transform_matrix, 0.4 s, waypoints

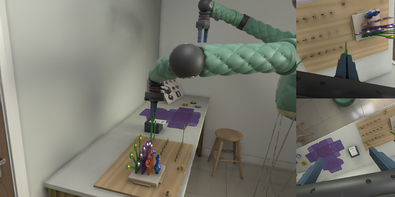R 633 -108 664, 0 0 -100, 0 100 0, 110. L 753 297 269, -5 20 -98, 26 95 18, 2. Camera 198 1366 688, 46 -84 -26, -87 -49 3
right matrix: -1.000 0.001 -0.002 0.633 0.001 1.000 -0.002 -0.108 0.002 -0.002 -1.000 0.664; gripper: 0.110
left matrix: -0.963 0.264 -0.051 0.753 0.250 0.948 0.196 0.297 0.100 0.176 -0.979 0.269; gripper: 0.002

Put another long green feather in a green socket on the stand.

right matrix: -1.000 0.001 -0.001 0.633 0.001 1.000 -0.001 -0.108 0.001 -0.001 -1.000 0.663
left matrix: -0.570 0.819 -0.064 0.747 0.783 0.565 0.260 0.357 0.249 0.098 -0.964 0.271; gripper: 0.000
